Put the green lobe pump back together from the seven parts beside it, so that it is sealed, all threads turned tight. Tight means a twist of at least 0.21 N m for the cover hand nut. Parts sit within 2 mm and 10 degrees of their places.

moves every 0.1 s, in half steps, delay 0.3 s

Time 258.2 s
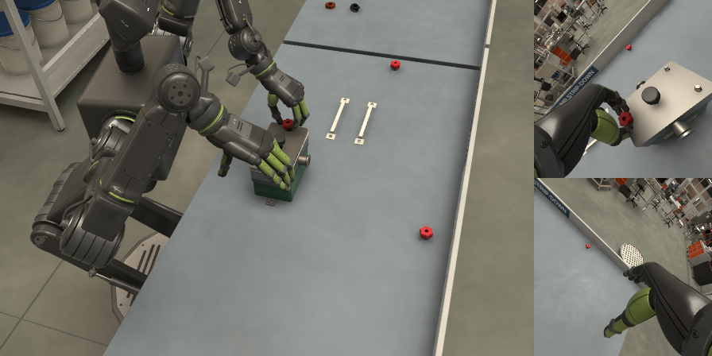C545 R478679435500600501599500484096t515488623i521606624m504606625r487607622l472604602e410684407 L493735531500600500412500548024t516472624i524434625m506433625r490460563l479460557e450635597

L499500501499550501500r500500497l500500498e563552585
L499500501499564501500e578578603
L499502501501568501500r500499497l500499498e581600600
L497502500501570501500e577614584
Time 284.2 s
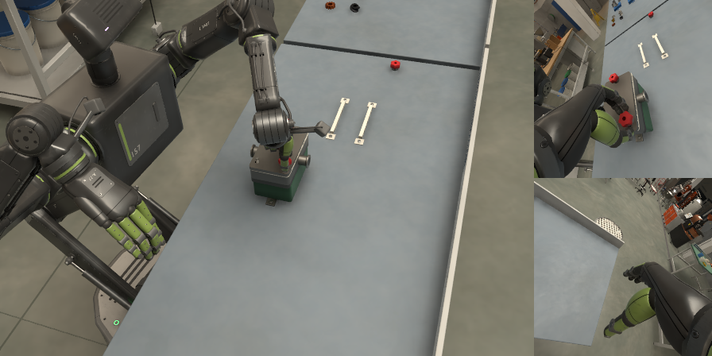C545 R426679406500600501588500452096t515488623i521606624m504606625r487607622l472604602e353684403 L491734497500600500493500400032t515477624i524430625m506430625r490459566l479461560e475659540

L499498501500532500500i500499500
L500498503499552501500t500501500i500501500m500501500
L499500504499570501500t501489497i499507498m500507498r500500499l500499498
L499500504500586500500t502478493i498513497m500512496r500500497l501500497e496478538
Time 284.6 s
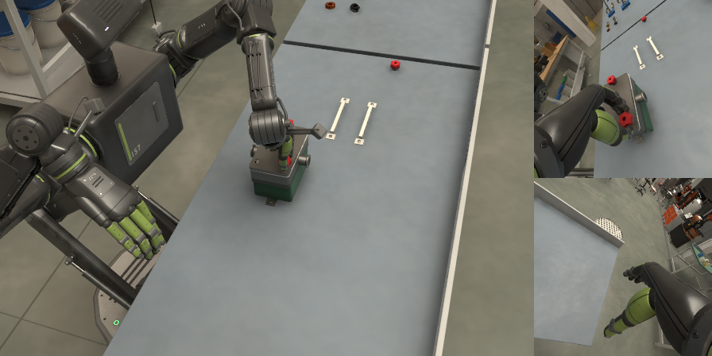C545 R427679406500600501588500452096t515488623i521606624m504606625r487607622l472604602e353684403 L491734497500600501481501402027t515474624i524433626m506431626r490459566l479461560e475658541

L499500504501598501500t503468487i498517494m500516493e516492555
L499498504501604501500t501476491i499512496m500511495r500500497l501500497
L500500506500604500500t501475491r500500497
L500500506500602500500t501472489i498513495m499512495l501500497
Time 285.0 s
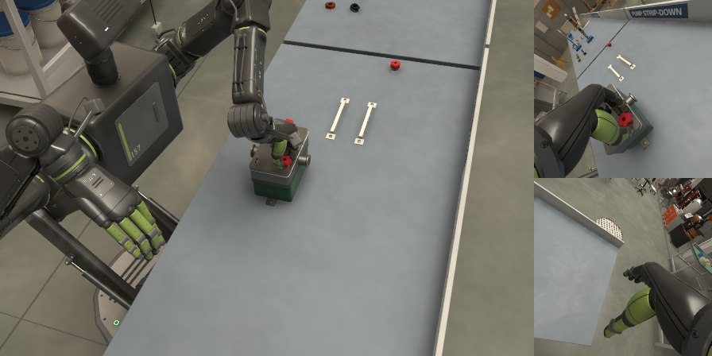C545 R426679406500600501588500452096t515488623i521606624m504606625r487607622l472604602e353684403 L491734497500600500430500428023t516472624i523435625m506433625r490459564l479461558e476655550

L500500506501604501500t501469487i497514495m499513494r500500497l500500498
L501502504501604501500l500500498e530532603
L503502506500602503500t501470488r500499497l500500498
L503502506500600503500m500513495l500499498e522550600
